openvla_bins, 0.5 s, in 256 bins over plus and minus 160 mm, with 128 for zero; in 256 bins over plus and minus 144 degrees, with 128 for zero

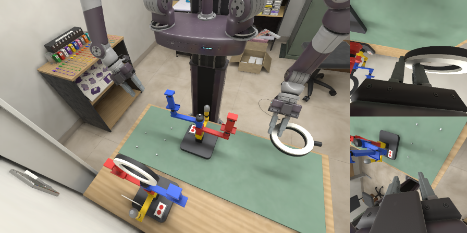R -175 -118 766, 54 68 50, -84 39 37, 47. L 394 62 653, -24 95 19, 89 30 -34, 23. Base. Camera 765, -11 -62 -78

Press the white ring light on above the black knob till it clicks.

128 128 128 128 128 128 127 120 116 115 131 122 121 1 128 128 128
